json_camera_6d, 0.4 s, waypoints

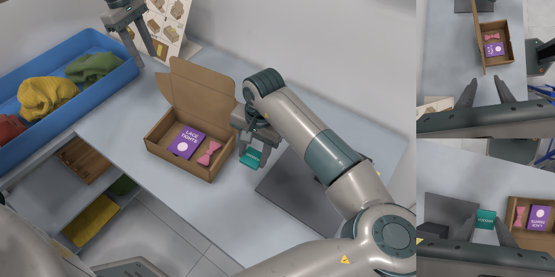R 123 52 814, 4 59 80, -82 -44 36, 53. L -189 -247 903, 28 70 66, -52 69 -51, 50. Base. Camera 828, -3 -59 -81
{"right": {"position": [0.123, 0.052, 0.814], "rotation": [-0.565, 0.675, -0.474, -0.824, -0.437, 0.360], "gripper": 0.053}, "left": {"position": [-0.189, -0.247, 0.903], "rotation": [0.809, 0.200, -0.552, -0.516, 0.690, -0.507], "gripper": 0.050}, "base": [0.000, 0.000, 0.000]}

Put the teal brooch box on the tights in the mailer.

{"right": {"position": [-0.016, -0.007, 0.879], "rotation": [-0.527, 0.693, -0.492, -0.850, -0.411, 0.331], "gripper": 0.043}, "left": {"position": [-0.190, -0.247, 0.903], "rotation": [0.809, 0.199, -0.553, -0.516, 0.691, -0.507], "gripper": 0.050}, "base": [0.000, 0.000, 0.000]}
